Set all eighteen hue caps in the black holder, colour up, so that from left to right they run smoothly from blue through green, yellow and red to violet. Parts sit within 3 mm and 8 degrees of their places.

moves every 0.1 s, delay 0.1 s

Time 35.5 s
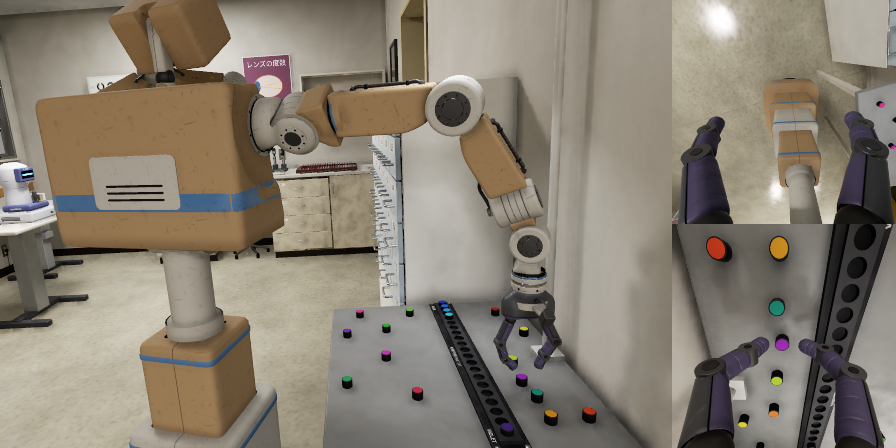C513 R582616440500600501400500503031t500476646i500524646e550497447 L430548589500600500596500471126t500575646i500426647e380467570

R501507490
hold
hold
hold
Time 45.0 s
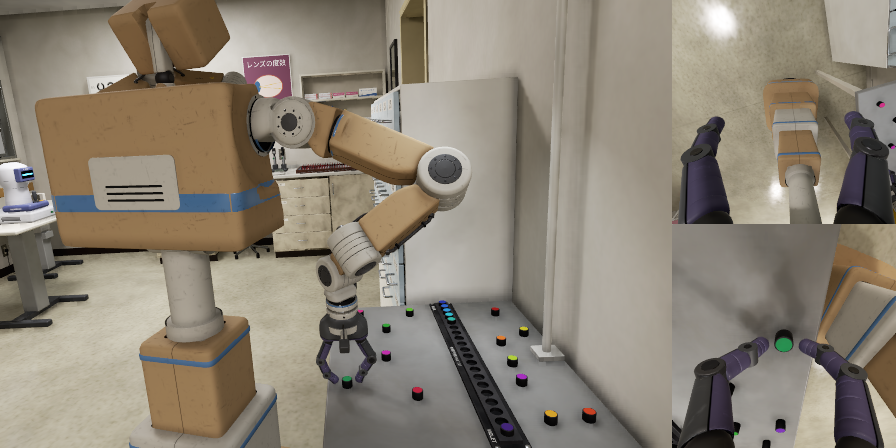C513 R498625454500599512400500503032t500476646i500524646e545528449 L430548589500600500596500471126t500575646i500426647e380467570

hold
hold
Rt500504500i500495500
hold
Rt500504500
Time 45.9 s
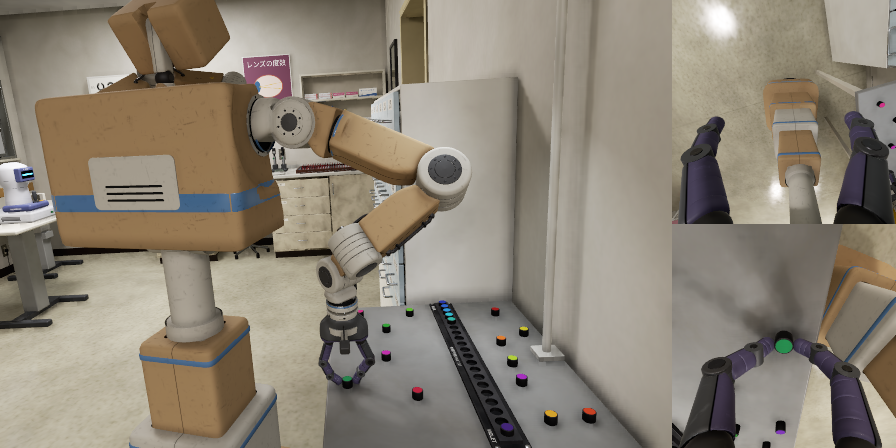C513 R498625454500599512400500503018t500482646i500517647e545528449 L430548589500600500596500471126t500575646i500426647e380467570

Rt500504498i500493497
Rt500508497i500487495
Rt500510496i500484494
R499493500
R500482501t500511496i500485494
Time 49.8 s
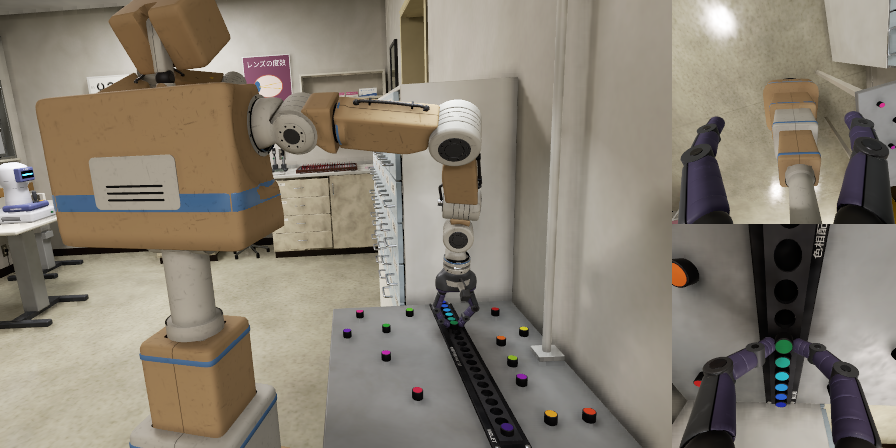C513 R564623504500598519400500503015t500484645i500516646e553509459 L430548590500600500596500471126t500575646i500426647e380467570

Rt500505498i500492497
Rt500501500i500499500
Rt500498500i500502500
Rt500496500i500505500
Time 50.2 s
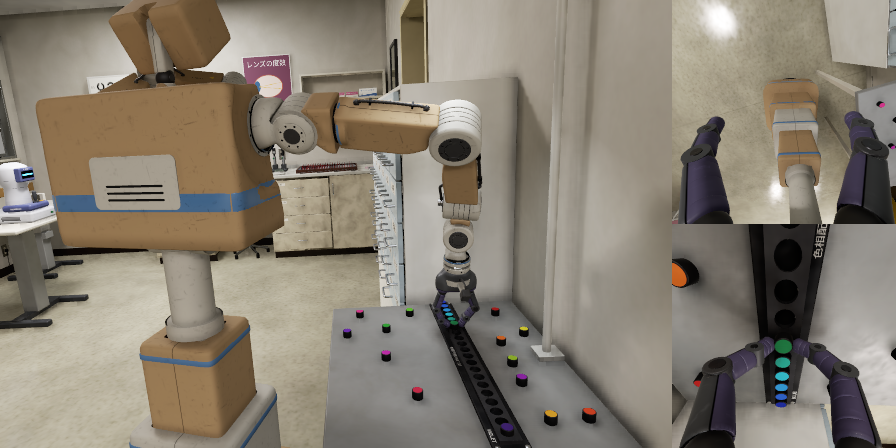C513 R564623504500598519400500503017t500482646i500516646e553509459 L430548590500600500596500471126t500575646i500426647e380467570

Rt500494499i500508500
Rt500494500i500509501
Rt500497500i500508501
Ri500503501
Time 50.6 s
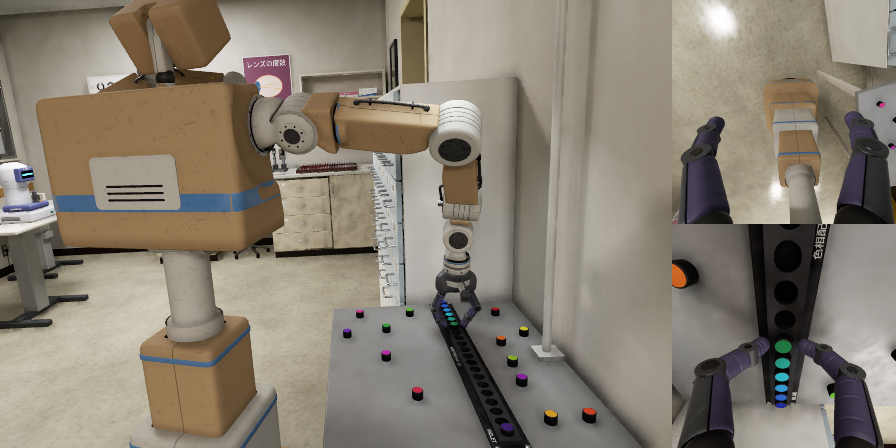C513 R564623504500598519400500502031t500476646i500523646e553509459 L430548589500600500596500471126t500575646i500426647e380467570

R498493500i500499500
R497485500i500499500
R488480502498500500500i500499500
R472480504496500500500
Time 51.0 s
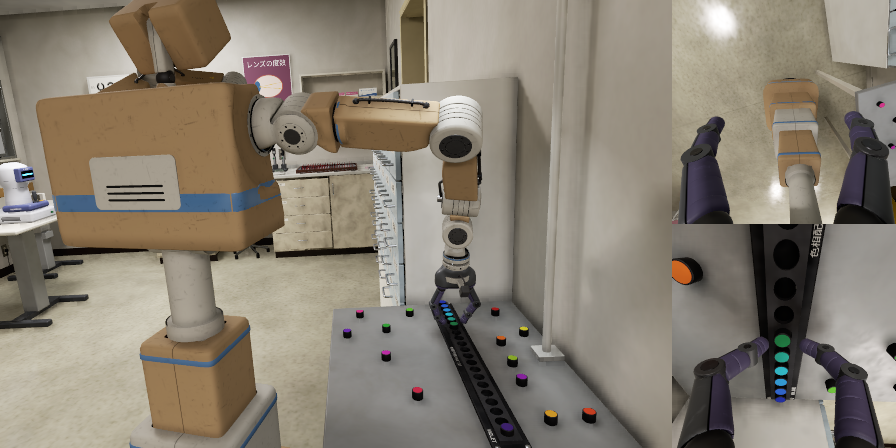C513 R563620504501598519400500503032t500475646i500525647e553507458 L430548590500600500596500471126t500575646i500426647e380467570

R459485507494500500500
R453492508494500500500
R451497508494500500500
R450499508494500500500
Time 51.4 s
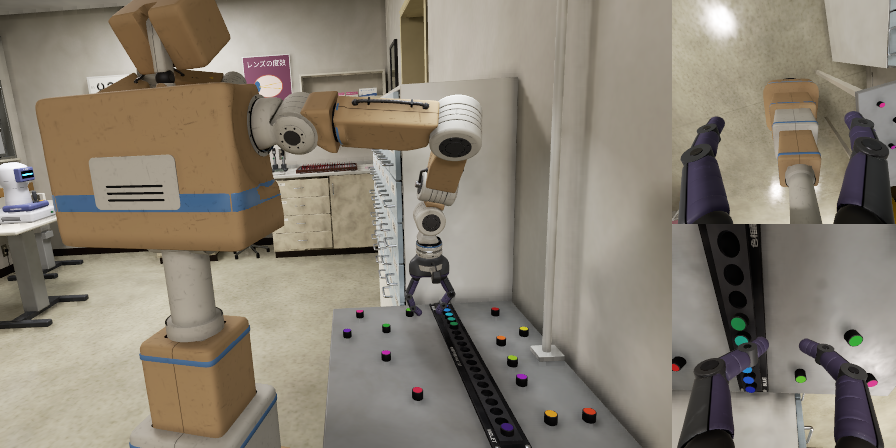C513 R547615507501599511400501503032t500475646i500524647e553507459 L430548590500600500596500471126t500575646i500426647e380467570

R452500508494500501500e500523526
R454501507494500501500e498525530
R463504506495500500500
R474509503496500500500
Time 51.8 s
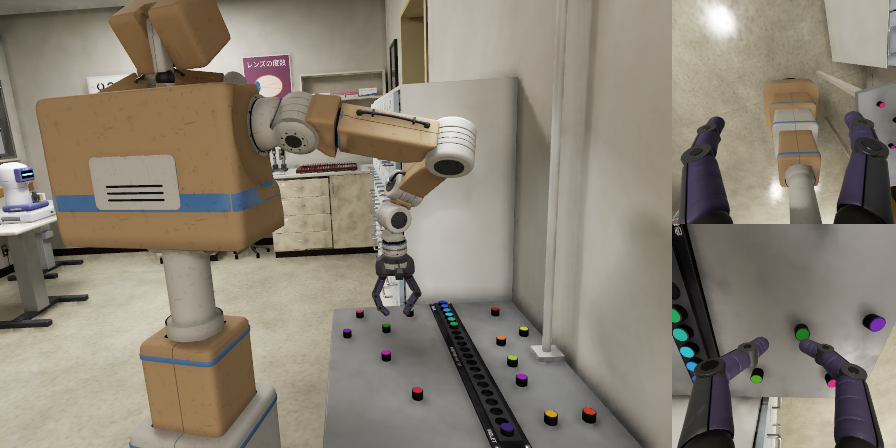C513 R528616511500600503400500503032t500475646i500524647e553516468 L430548590500600500596500471126t500575646i500426647e380467570

R487508501
R495504499
R498500499499500500500
hold
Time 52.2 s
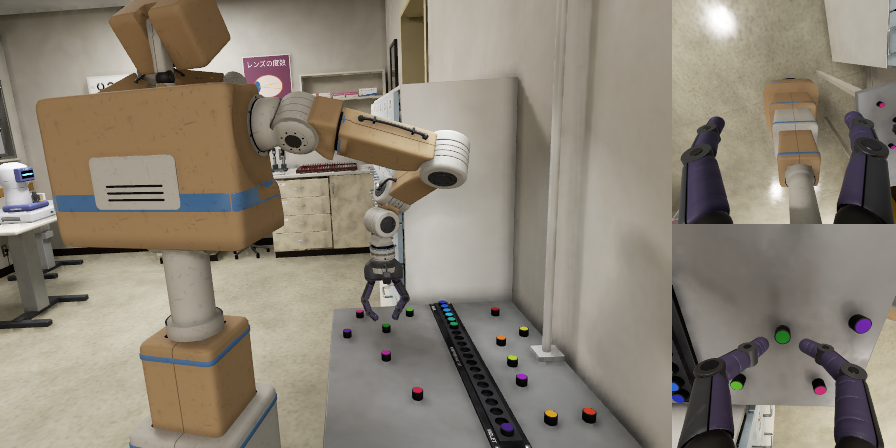C513 R523619511500600500400500503032t500475646i500524647e551522474 L430548589500600500596500471126t500575646i500426647e380467570

hold
hold
R500506500
R500514501
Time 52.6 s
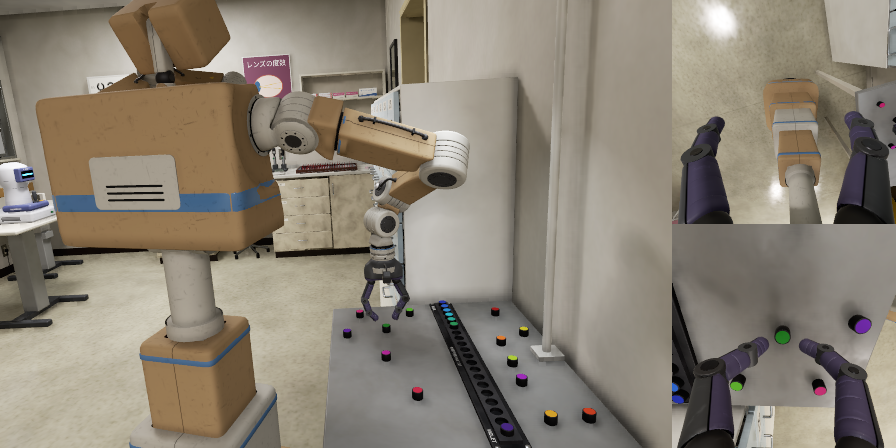C513 R523619511500600500400500503032t500475646i500524647e551522474 L430548590500600500596500471126t500575646i500426647e380467570

R500515500
R499511500
R499505499
hold
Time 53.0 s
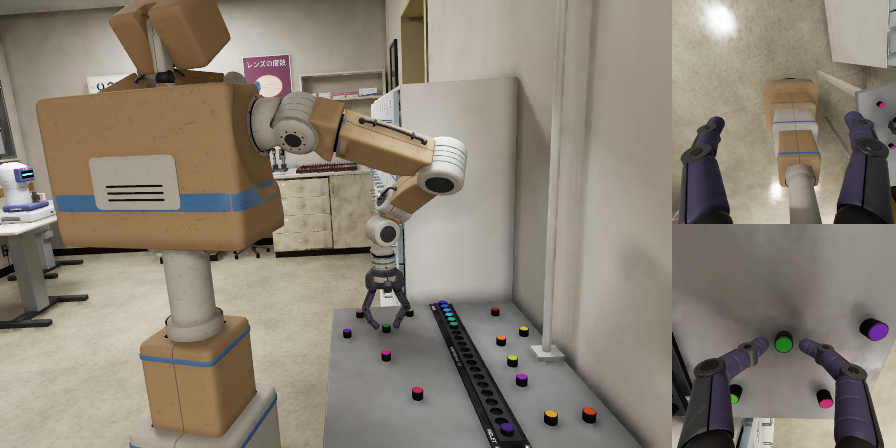C513 R524625512500600500400500503032t500475646i500524647e550525475 L430548590500600500596500471126t500575646i500426647e380467570

hold
hold
Rt500504500i500495500
hold
Rt500504500i500495500
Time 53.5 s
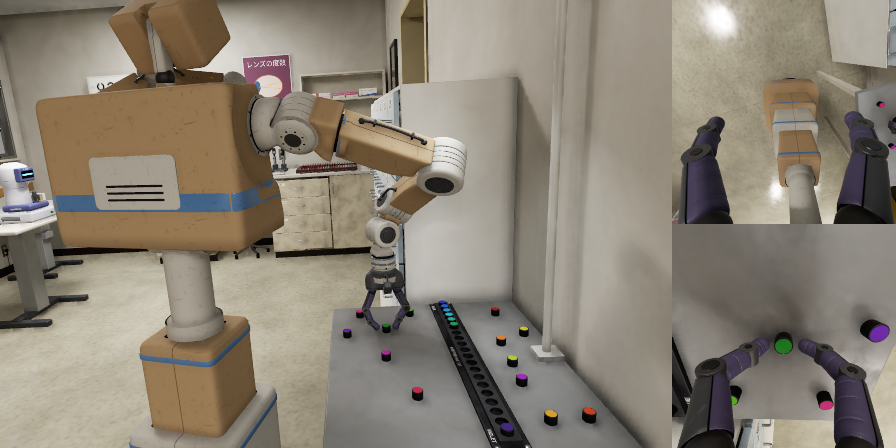C513 R524625512500600500400500503028t500477646i500522647e550525475 L430548590500600500596500471126t500575646i500426647e380467570

Rt500504500i500495500
R499499499t500504500i500495500
Rt500504500i500495500
Rt500501500i500498499
